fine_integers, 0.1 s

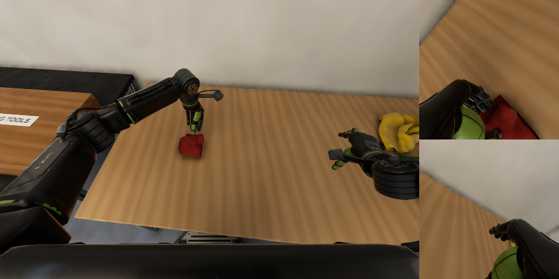R 373 -436 936, 31 -15 -94, 85 -40 35, 96, tips 15 -12 123, 21 105 124, 4 106 125, -12 107 122, -28 105 102. L 512 56 873, -48 12 -87, -85 21 49, 36, tips 15 -21 124, 21 -72 125, 4 -73 125, -13 -73 122, -27 -75 109. Base. Head 0 54. Camera 95 -2 1388, 58 0 -81, 0 -100 0
37299,-43606,93580,23836,15158,2644,9600,1525,-1219,12303,2140,10534,12437,392,10606,12533,-1231,10716,12176,-2791,10462,10205,51205,5556,87282,17020,-21858,-5720,3646,1465,-2114,12412,2116,-7244,12508,407,-7277,12513,-1252,-7321,12185,-2737,-7497,10937,0,0,0,-14,9483

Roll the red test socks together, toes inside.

37322,-43687,93547,23837,15150,2645,9569,1507,-1205,12295,2135,10548,12434,387,10624,12531,-1226,10713,12179,-2772,10425,10199,50848,5601,88079,17533,-22846,-4353,3889,1470,-2006,12412,2114,-7406,12509,408,-7343,12516,-1252,-7447,12184,-2754,-7680,10936,3,-1,0,-14,9477
